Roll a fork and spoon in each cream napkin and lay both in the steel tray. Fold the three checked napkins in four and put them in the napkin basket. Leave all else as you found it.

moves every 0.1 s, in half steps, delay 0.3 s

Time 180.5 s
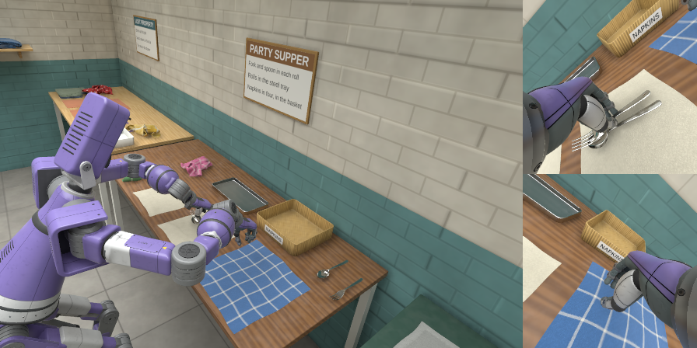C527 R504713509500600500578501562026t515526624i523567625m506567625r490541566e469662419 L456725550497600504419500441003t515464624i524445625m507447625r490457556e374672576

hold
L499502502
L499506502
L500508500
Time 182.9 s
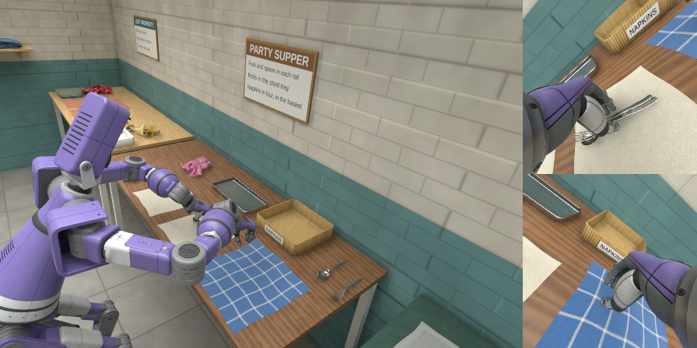C527 R504713509500600500578500562026t515526624i523567625m506567625r490541566e469662419 L455728550497600504419500441029t515476625i524431626m507431625r490459561e373674576

hold
Lm499500500
hold
hold
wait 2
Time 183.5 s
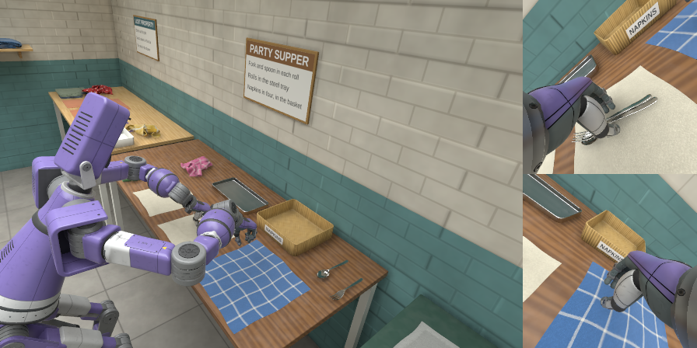C527 R504713509500600500578500562026t515526624i523567625m506567625r490541566e469662419 L455728550497600504419500441032t515477625i524430626m506430625r490460566e373674576

L500498500
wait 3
R495502506t500497500i500503500m500503500 L502482501500498500500
R490502515501502498500 L500466503498498499500
R483504527 L499460507497498497500
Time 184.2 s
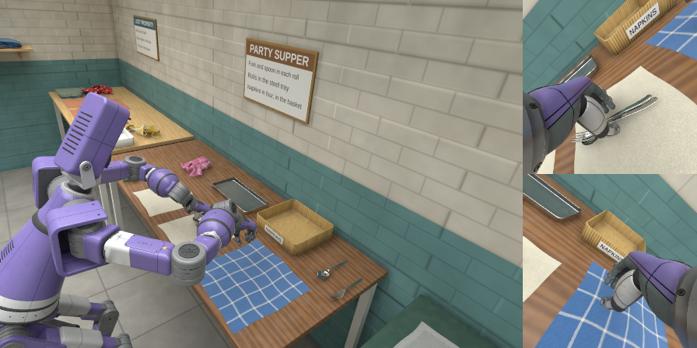C527 R504713509500600500578500562026t515526624i523567625m506567625r490541566e469662419 L455728550497600504419500441032t515477625i524430626m506430625r490460566e373674576

R477506538 L499466517495498496500
R469508550 L494480536496498499500
R463510558 L488490555498496499500e468486520
R459512562 L482496573498496499500
